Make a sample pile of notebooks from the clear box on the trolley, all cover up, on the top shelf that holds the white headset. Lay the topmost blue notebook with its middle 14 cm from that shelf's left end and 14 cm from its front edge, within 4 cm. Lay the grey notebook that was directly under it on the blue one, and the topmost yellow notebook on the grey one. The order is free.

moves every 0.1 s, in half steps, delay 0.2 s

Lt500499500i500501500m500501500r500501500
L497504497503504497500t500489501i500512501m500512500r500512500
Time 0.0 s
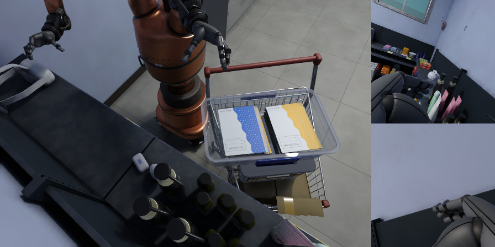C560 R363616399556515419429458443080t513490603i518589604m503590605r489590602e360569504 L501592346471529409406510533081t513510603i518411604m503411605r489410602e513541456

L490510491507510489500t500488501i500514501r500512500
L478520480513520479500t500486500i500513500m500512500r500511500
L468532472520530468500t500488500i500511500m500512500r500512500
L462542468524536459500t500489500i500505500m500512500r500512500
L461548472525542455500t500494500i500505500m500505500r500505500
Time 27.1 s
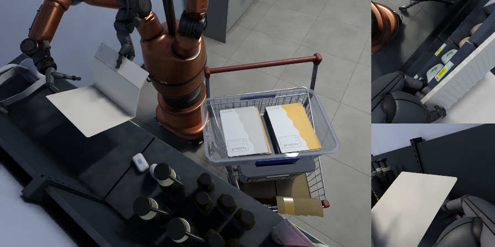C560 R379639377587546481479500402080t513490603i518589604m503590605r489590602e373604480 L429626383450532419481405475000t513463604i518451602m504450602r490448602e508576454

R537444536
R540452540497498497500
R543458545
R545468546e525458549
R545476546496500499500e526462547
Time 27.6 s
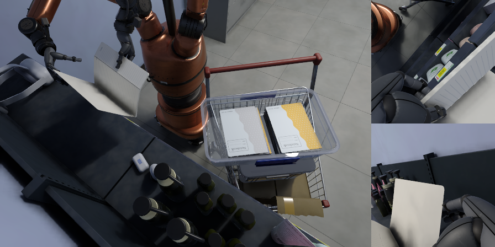C560 R388624386588543480480497402080t513490603i518589604m503590605r489590602e377592492 L429627383450532419481405475000t513463604i518451602m504450602r489448602e508576454

R543482545497498497500
R537490542499498498500
R534496539
R529500534
R526500529
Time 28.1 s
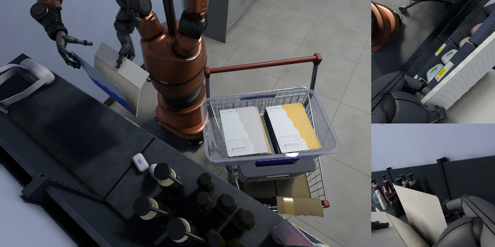C560 R400619399589541480480496402080t513490603i518589604m503590605r489590602e383584504 L429627383450532419480405475000t513463604i518451601m504450602r489448602e508575454

R520500521
R515502516498500500500
L500498500
hold
hold
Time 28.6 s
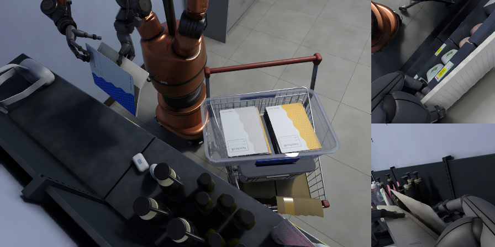C560 R405619404589540479480495402080t513490603i518589604m503590605r489590602e385582509 L429626383450532419481405475000t513463604i518451601m504450602r489448602e508575454

R500500502
hold
R495500505
R487498511
R477498519
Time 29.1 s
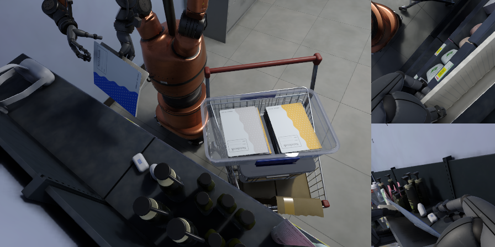C560 R404619404589540480480495402080t513490603i518589604m503590605r489590602e385582509 L429626383450532419481405475000t513463604i518451601m504450602r489448602e508575454

R469500527
R461500536 L499498498
R453500540 L496500493
R453504542 L488504481500498500500
R455508543 L479508468500496500500
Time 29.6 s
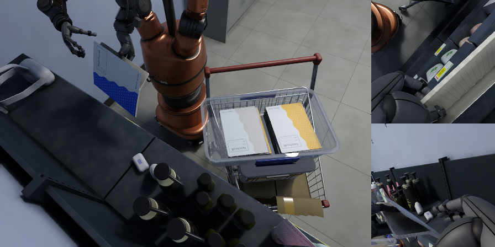C560 R395620412589540479480495402080t513490603i518589604m503590605r489590602e384581514 L428627383450532419481405475000t513463604i518451601m504450602r489448602e508576453

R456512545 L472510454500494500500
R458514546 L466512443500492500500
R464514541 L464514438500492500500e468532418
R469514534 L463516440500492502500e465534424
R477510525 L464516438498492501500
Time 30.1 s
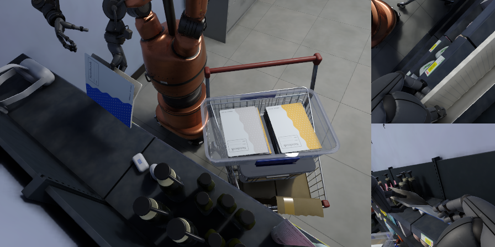C560 R382623425589540479480495402080t513490603i518589604m503590605r489590602e383581519 L420630368456532416482405473000t513463604i518451601m504450602r489448602e502581435

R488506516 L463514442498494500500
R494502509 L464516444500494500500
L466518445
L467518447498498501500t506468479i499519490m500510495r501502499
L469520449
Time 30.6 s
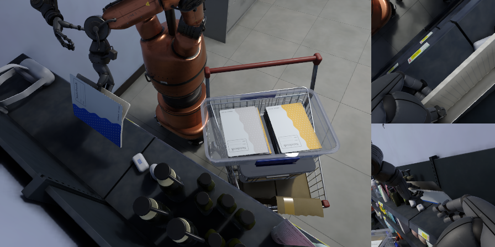C560 R380624428589540479480495402080t513490603i518589604m503590605r489590602e383582520 L411635353460532414483405472000t513463604i518452601m504450602r489448602e490591419

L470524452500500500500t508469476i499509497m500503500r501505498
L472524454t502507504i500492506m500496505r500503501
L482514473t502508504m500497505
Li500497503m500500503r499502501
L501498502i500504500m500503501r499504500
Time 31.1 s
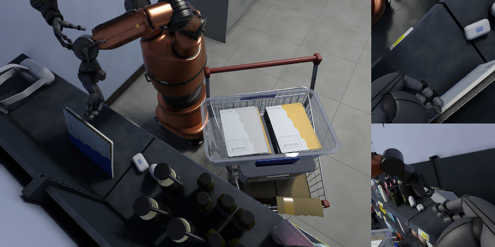C560 R380624427589540479480495402080t513490603i518589604m503590605r489590602e383582520 L403640341460532414483405472000t512459603i518449605m503450604r490452602e481600411

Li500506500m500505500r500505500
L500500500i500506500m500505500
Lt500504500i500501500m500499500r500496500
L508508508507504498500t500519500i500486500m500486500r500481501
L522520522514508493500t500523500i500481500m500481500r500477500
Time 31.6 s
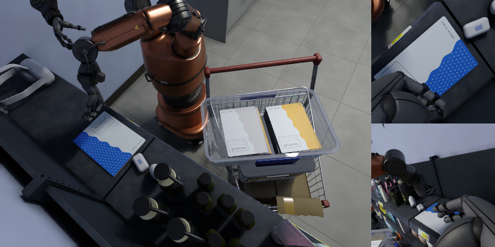C560 R380624428589540480480495402080t513490603i518589604m503590605r489590602e383582520 L403640342460532414483405472000t513465605i518453606m503453605r489454602e481600412

L537536534524512487500m500485500
L545548544531518483500m500491500r500493499
L550556549535520482500
L548558547537520482500
L535562533533514481500
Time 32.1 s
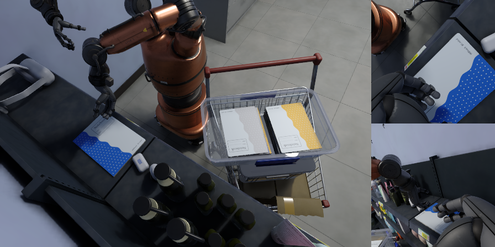C560 R380624428589540480480495402080t513490603i518589604m503590605r489590602e383582520 L413652351455555430468417455039t512486605i518435606m503435605r489434602e488599411

L518566519529508482500
L506568508525502483500
L500566502523500483500
L499556498515500487500
L497542495510500492500
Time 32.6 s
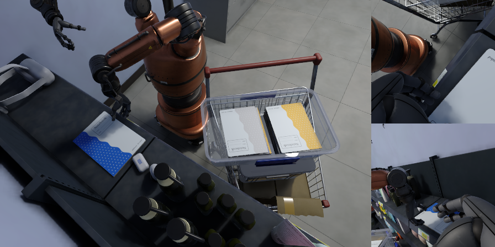C560 R380624428589540479480495402080t513490603i518589604m503590605r489590602e383582520 L418672357463579452452439437040t512487605i518435606m503434605r489434602e485608404

L494524490505500495500
L491512487
L489504485
L487500485
L486500482
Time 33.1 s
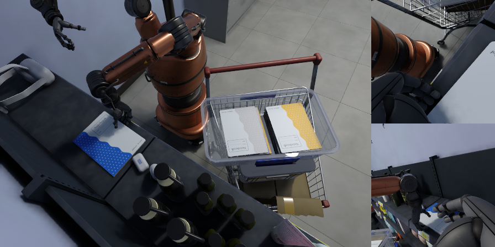C560 R380624428589540479480495402080t513490603i518589604m503590605r489590602e383582520 L416677354465582455450443435040t512487605i518435606m503434605r489434602e479614401

L486500480
L488500483i500500499
L491498487
L499494498
L506486510497500503500
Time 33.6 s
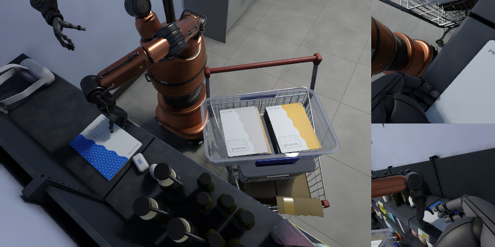C560 R380624428589540479480495402080t513490603i518589604m503590605r489590602e383582520 L413677350465582455450443435041t512487605i518435605m503434605r489434602e474618401

L514468520492500508500
L521450526485500511500
L519448525485500511500e556450522
L514458520487500509500
L508476510492500506500
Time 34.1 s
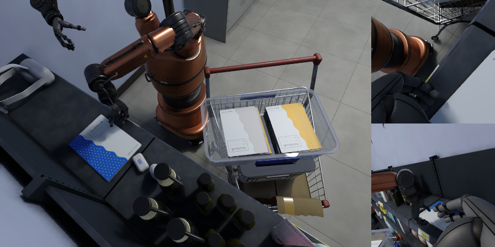C560 R380624428589540480480495402080t513490603i518589604m503590605r489590602e383582520 L416667354460575447454434441041t512487605i518435605m503434605r489434602e484608404

L503490503
hold
hold
L508500508500492500500
L522500518498482501500
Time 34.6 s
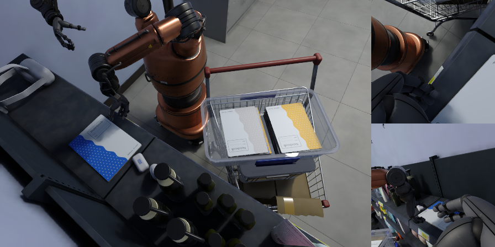C560 R380624428589540480480495402080t513490603i518589604m503590605r489590602e383582520 L417664356458572445456431443041t512487605i518435605m503434605r489434602e487605406

L542500533495468503500
L559502547495456503500
L574504553495448503500
L585508547495444503500
L598514530498442501500
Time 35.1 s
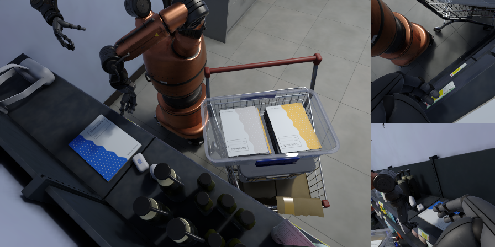C560 R380624428589540480480495402080t513490603i518589604m503590605r489590602e383582520 L432665366480568430481427434041t512487605i518435605m503434605r489434602e496595415

L608518514502442500500
L617522501504444501500
L620524496504446501500
L623524493504446501500
L622524490504446501500
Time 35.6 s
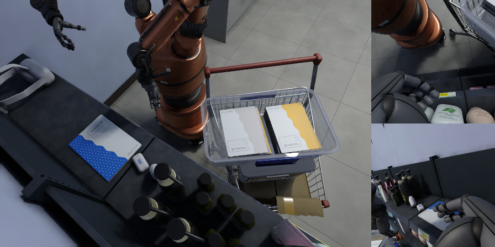C560 R380624428589540480480495402080t513490603i518589604m503590605r489590602e383582520 L461670368514569429515427433041t512487605i518435605m503434605r489434602e507586427

L624526491504444501500
L624524491502444500500
L626524489502446500500
L624524489504446501500
L617530491505450503500
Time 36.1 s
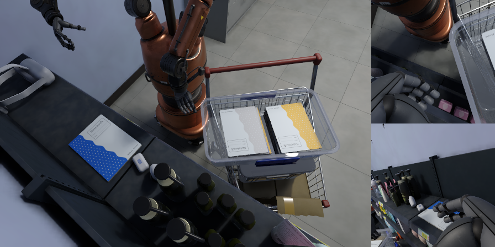C560 R380624428589540480480495402080t513490603i518589604m503590605r489590602e383582520 L496677366547571447548429448041t512487605i518435605m503434605r489434602e514585432

L611540492509452504500
L596550494513458507500
L585560498516464512500e540546462
L574564499516468512500
L562558500516474512500
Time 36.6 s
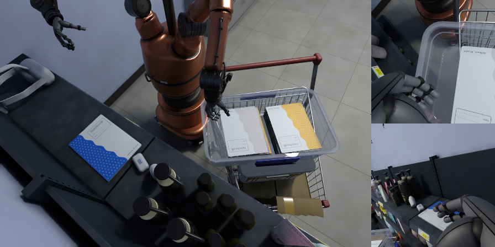C560 R380624428589540479480495402080t513490603i518589604m503590605r489590602e383582520 L524689366558578478570438466041t512487605i518435605m503434605r489434602e522593425

L543544500512482509500
L529528501507488506500
L514512501
hold
L498498500500500500500
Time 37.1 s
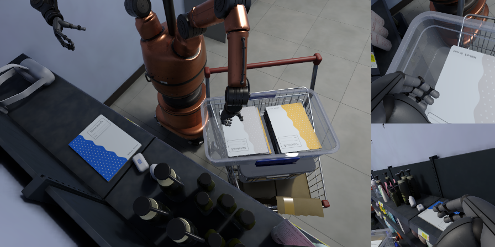C560 R380624428589540479480495402080t513490603i518589604m503590605r489590602e383582520 L535700366555583494579446472041t512487605i518435605m503434605r489434602e528602419

hold
hold
L522508503502506499500
L546516505505514497500
L574526508509522496500
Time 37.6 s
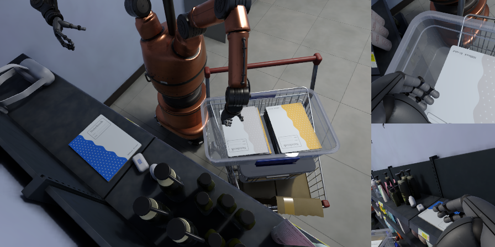C560 R380624428589540479480495402080t513490603i518589604m503590605r489590602e383582520 L538701367555583494578446469041t512487605i518435605m503434605r489434602e529603419

L593532508511528496500
L601536508514532495500
L599536509512532495500
L588538509510526494500
L572538507507518496500
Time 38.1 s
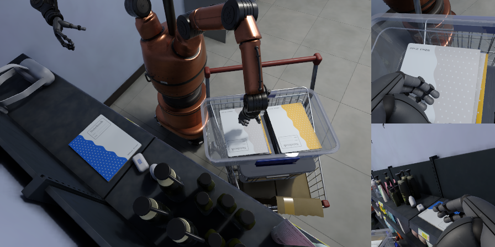C560 R380624428589540479480495402080t513490603i518589604m503590605r489590602e383582520 L560709368555582488566448446041t512487605i518435605m503434605r489434602e536613416

L546534505505510497500
L522524501
L508512500
hold
hold
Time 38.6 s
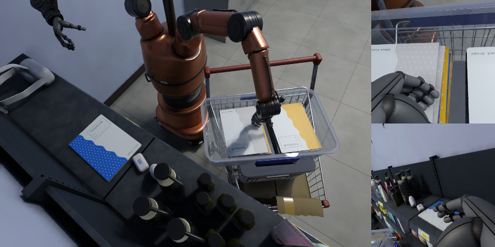C560 R380624428589540480480495402080t513490603i518589604m503590605r489590602e383582520 L571717369556582487560449439041t512487605i518435605m503434605r489434602e540621414

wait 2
L500500502
L501502502500500502500
L501504502
L500504500
L500504500
L500504500
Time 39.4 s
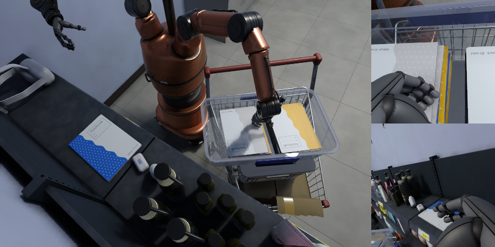C560 R380624428589540479480495402080t513490603i518589604m503590605r489590602e383582520 L571718369555582486561449439041t512487605i518435605m503434605r489434602e540621414

L500504500
L500504500
L500504500
L500504500
L500500500
